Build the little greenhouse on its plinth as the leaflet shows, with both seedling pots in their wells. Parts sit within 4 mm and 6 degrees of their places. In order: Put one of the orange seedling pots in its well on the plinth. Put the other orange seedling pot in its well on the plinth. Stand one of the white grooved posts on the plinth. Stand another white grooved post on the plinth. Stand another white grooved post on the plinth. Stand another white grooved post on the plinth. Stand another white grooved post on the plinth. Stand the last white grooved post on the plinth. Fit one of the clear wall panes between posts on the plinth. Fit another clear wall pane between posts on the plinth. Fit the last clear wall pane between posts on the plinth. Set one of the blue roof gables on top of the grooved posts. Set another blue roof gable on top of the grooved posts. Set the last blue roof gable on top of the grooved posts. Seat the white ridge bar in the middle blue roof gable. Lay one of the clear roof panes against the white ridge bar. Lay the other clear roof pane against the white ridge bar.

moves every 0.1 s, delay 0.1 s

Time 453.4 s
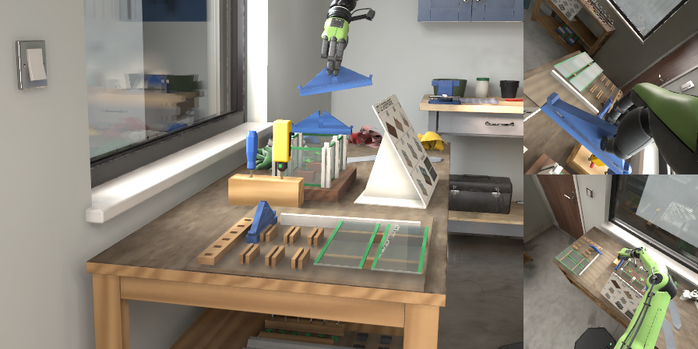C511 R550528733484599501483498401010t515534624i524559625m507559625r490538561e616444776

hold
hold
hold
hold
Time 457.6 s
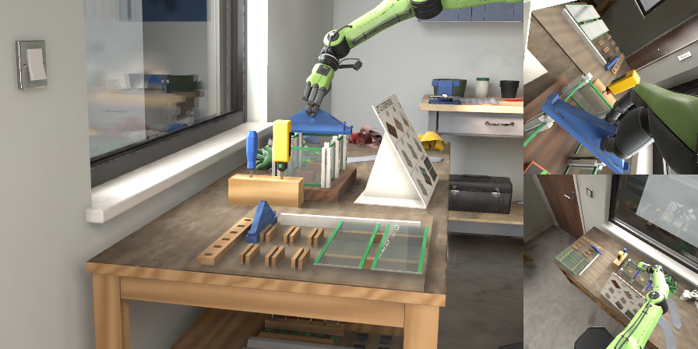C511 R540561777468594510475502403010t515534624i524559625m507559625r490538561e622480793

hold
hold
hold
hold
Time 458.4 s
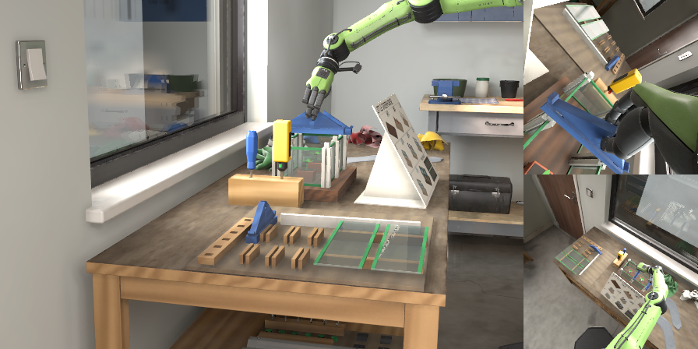C511 R540563778469594509475501403010t515534624i524559625m507559625r490538561e622483793

hold
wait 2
R500500500
R500501500
R500502500
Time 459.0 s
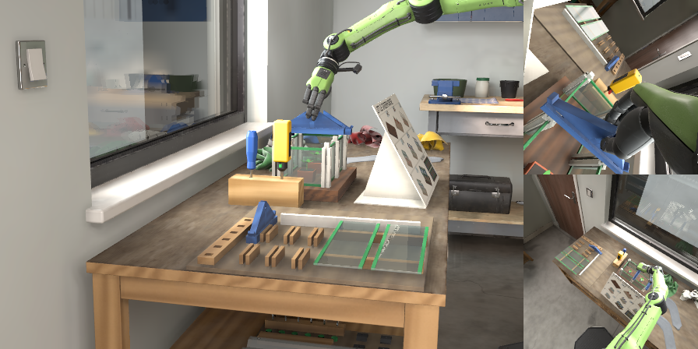C511 R540563778469594509475501403010t515534624i524559625m507559625r490538561e622484793

R500503500
R500503500
R501504500e500505500
R501504500e500505500
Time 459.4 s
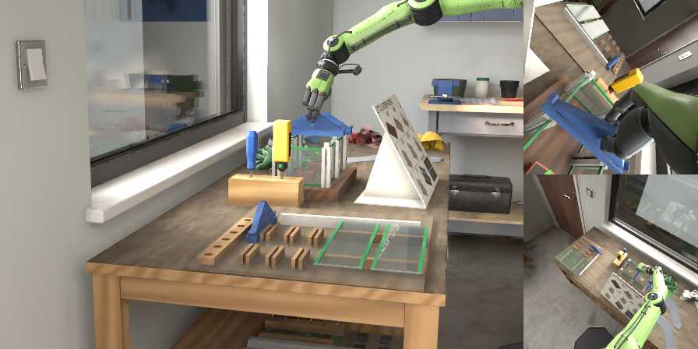C511 R540565778468594509475501403010t515534624i524559625m507559625r490538561e622485793

R501505500e500506500
R500504499e500505500
R500504499e500505500
R500503500e500504500
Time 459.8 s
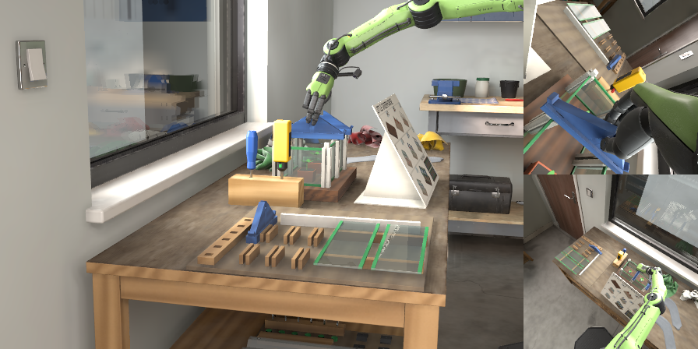C511 R540567778469595509475501403010t515534624i524559625m507559625r490538561e622487793

R500502500e500504500
R501502500
hold
hold
hold
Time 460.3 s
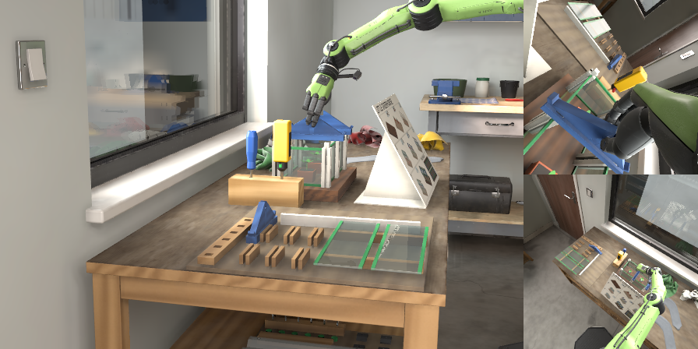C511 R540568778468594509475501403010t515534624i524559625m507559625r490538561e622488793

R500501500t501506498i499497499m500497499
Rt500501500i500499500m500499500
Rt500499500i500501500m500501500
Rt500498500i500503500m500503500
Rt500497500i500504500m500504500
Rt500496500i500505500m500504500
Rt500497500m500504500r500500501
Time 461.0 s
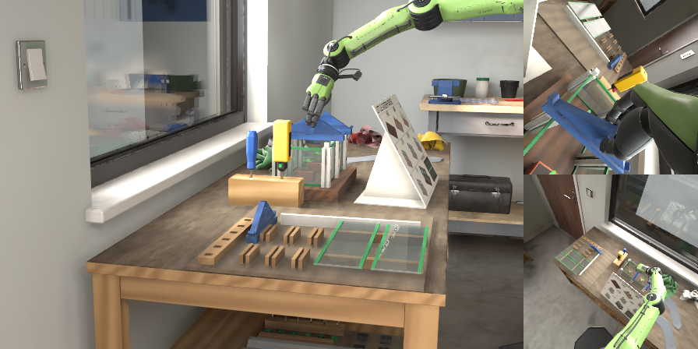C511 R540568778468594509475501403017t515531624i524562625m507562625r490538561e622488793

Rr500501503
Rr500501504
Rr500501503
Rr500501502
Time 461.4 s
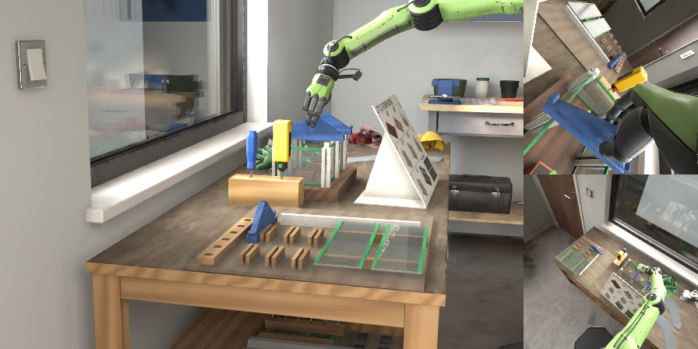C511 R540568778468594509475501403022t515529624i524565625m507565625r490539565e622488793

hold
hold
R500499500
R500494500e500495500
R500487500e500488500
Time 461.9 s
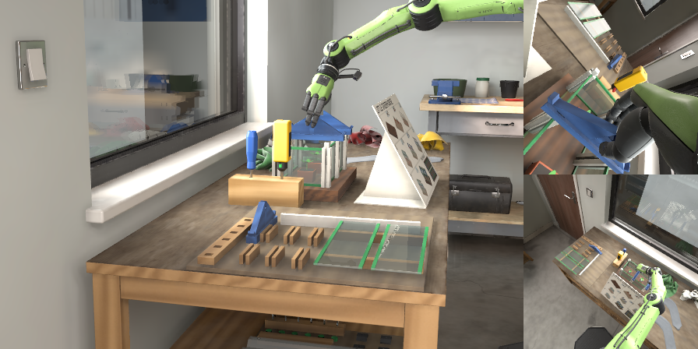C511 R540567778469595509475501403022t515529624i524565625m507565625r490540566e622488793

R501480499e500481500
R501474499e500477499
R501471500e499476499
R501473500e500477499
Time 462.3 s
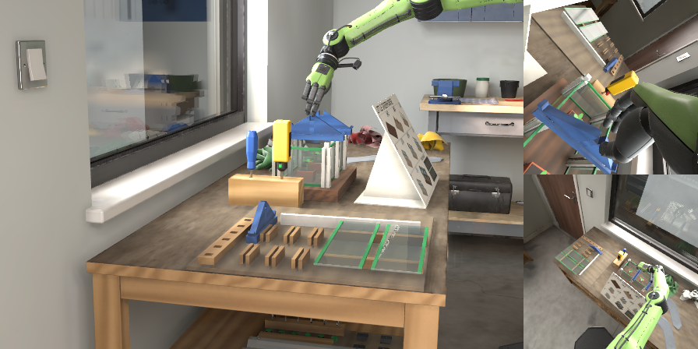C511 R540557778469595509475501403022t515529624i524565625m507565625r490540566e622478793

R502476500e500478500
R502478500e500478500
R502477500e500478500
R502476500e500478500
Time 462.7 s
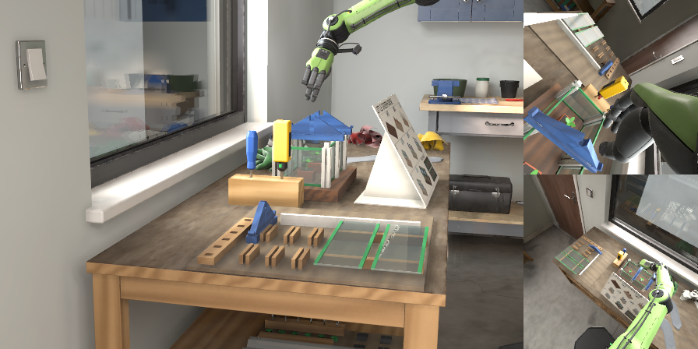C511 R540547778469595508475501403022t515529624i524565625m507565625r490540566e622468793

R501477499e500478500
R501481499e501479501
R501489500e501486502
R501496500
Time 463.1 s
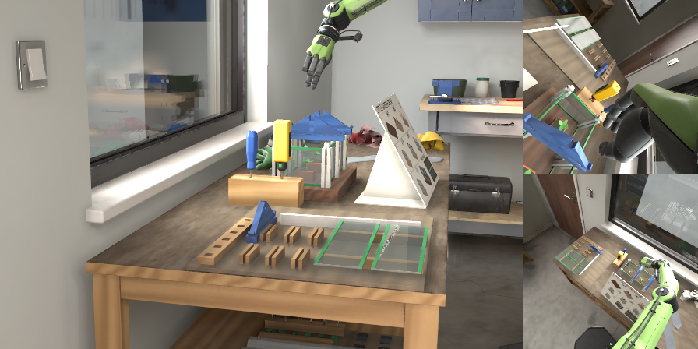C511 R540539778468594509475501403022t515529624i524565625m507565625r490540566e622460793

hold
hold
hold
hold
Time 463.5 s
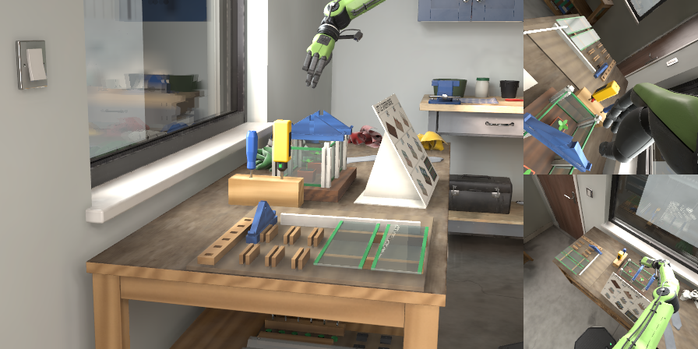C511 R540539778469595509475501403022t515529624i524565625m507565625r490540566e622460793

R501501505499504499500
R502505511498509497500
R503508516498513496500
R503508519498515495500
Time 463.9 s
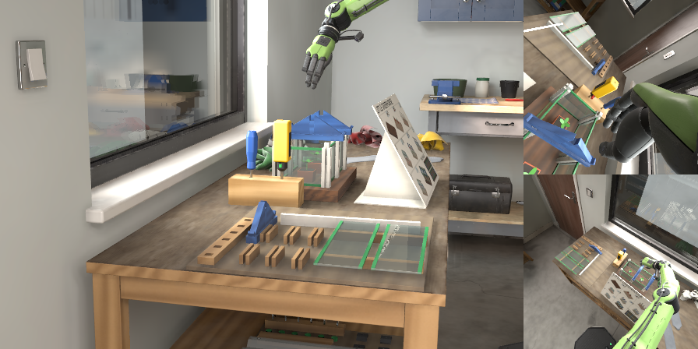C511 R541541782473596510464500407022t515529624i524565625m507565625r490540566e623461794

R503508520498517495500
R503508519497517495500
R503508519497516495500
R503507520497516496500
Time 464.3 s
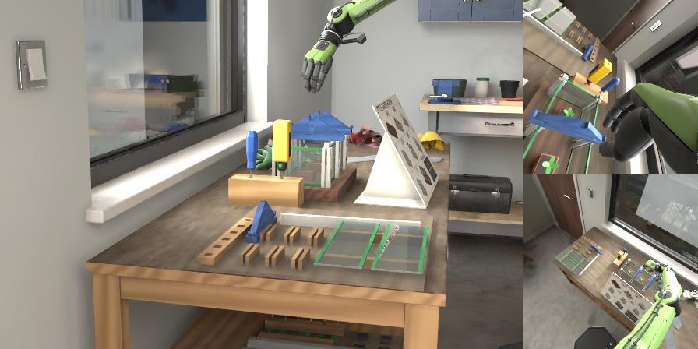C511 R543545790484598511442500418022t515529624i524565625m507565625r490540566e625463797

R503507520497517496500
R503507520497517496500
R504507520497516497500
R503505520497516497500
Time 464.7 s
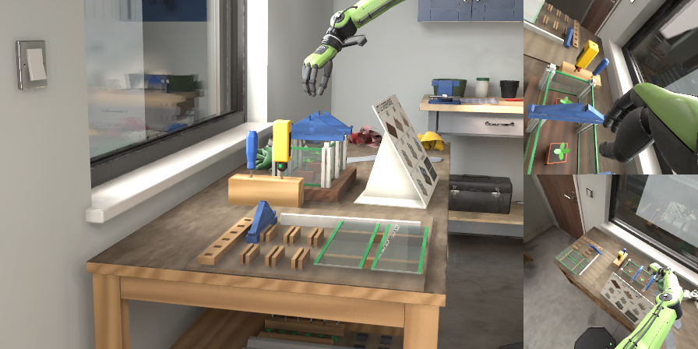C511 R544548799492599510424500435022t515529624i524565625m507565625r490540566e626464799

R504505520496516497500
R503506521496516498500
R503505520497516498500
R504504520497516498500
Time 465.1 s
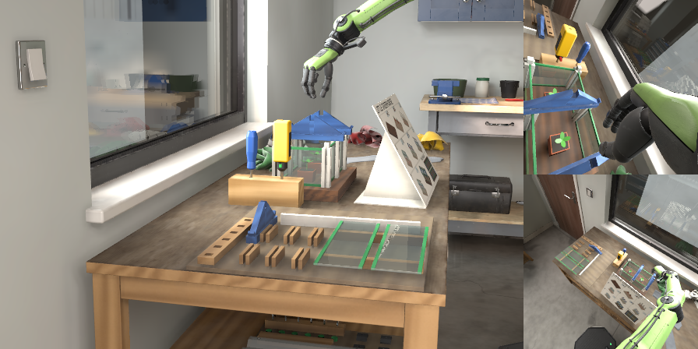C511 R546550808497600505410500455022t515529624i524565625m507565625r490540566e628466802

R504504519496516499500
R503503518497514499500
R503502513498510499500
R502501509499507500500
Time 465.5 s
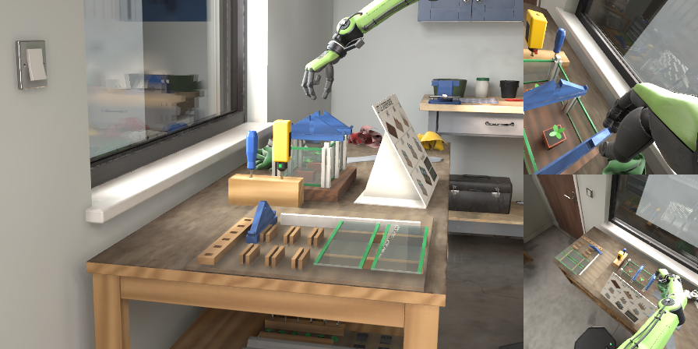C511 R547552815500600501403500474022t515529624i524565625m507565625r490540566e630467804

R501501504499504500500
R501500501
hold
hold
B503500503
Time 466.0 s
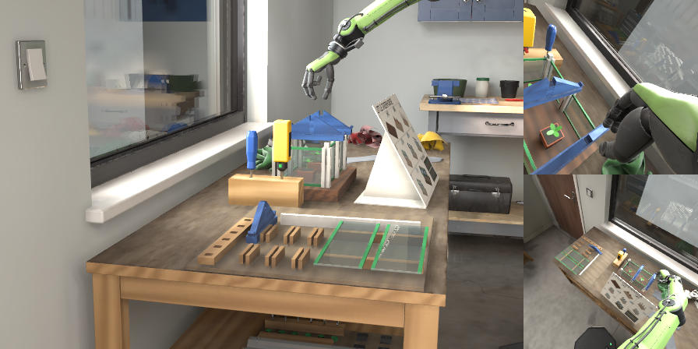C511 R548552816500600500402500478022t515529624i524565625m507565625r490540566e630467804

B511500511
B524500522
R498500495 B536501534
B547502545
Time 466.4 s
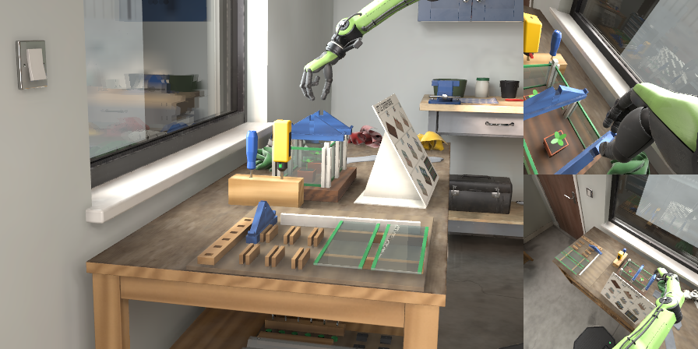C511 R543552803500600499404500474022t515529624i524565625m507565625r490540566e624467789

R498499492 B555503553
B561503557
B564503559
R502499500 B564504560
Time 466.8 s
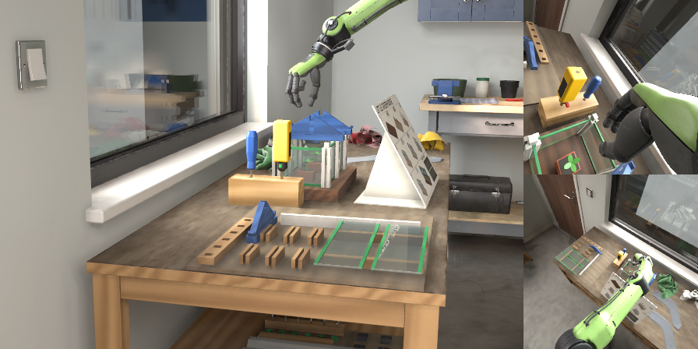C511 R531552744500600500409500458022t515529624i524565625m507565625r490540566e613467744

B563504559
B558503553
B550502545
B541502538
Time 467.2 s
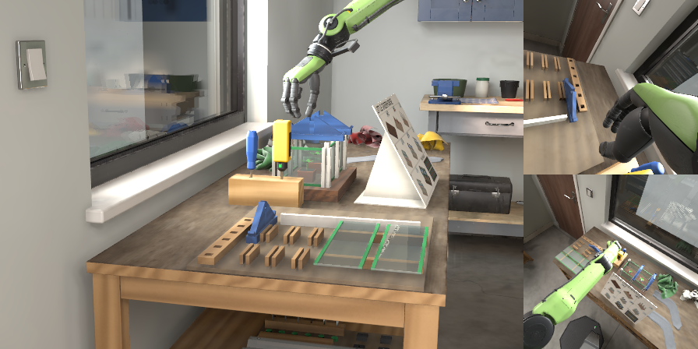C511 R529552689500600500417500445022t515529624i524565625m507565625r490540566e610467708

R501499506 B530501528
B518501515
R500500506
B504500498
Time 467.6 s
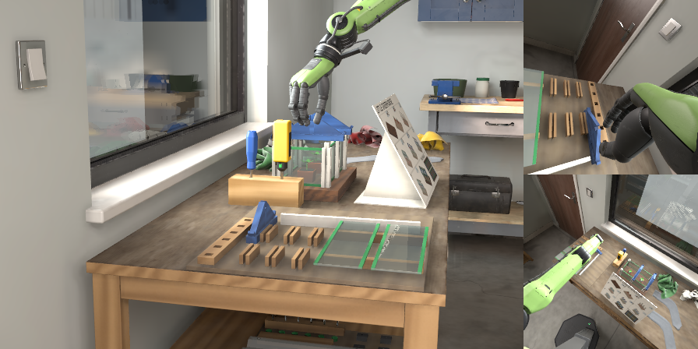C511 R532552656500600500422500438022t515529624i524565625m507565625r490540566e611467683

B508500494
R500499500 B515500491
B521500487
B527500483
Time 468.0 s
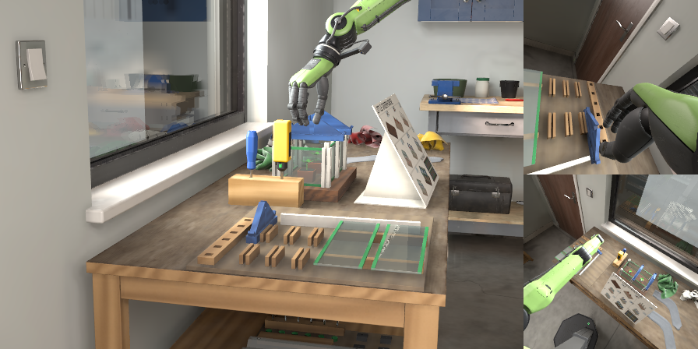C511 R531552658500600500421500439022t515529624i524565625m507565625r490540566e611467680

B532500478
R500500502 B537499475
B542499471
B546499470
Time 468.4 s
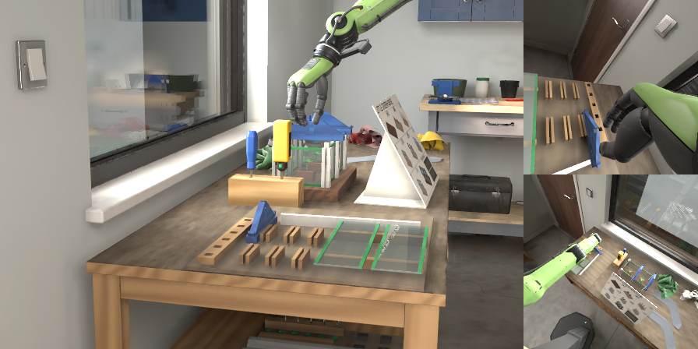C511 R530552657500600500417500445022t515529624i524565625m507565625r490540566e611467673

B551499468
B555498465
B559498462
B562498461
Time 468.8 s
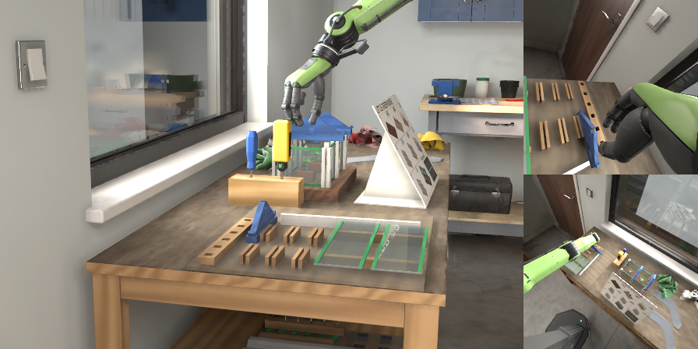C511 R528552654500600500412500453022t515529624i524565625m507565625r490540566e610467663

B566498460
B568497457
R500500499 B570497455
B572497455
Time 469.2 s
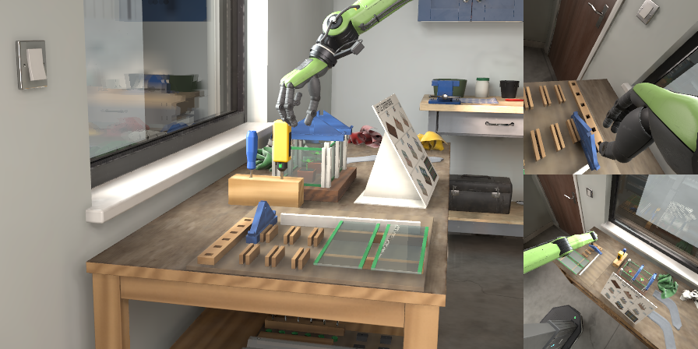C511 R525552651500600500407500464022t515529624i524565625m507565625r490540566e607467650

B574497455
B574497454
B575496454
B575496454
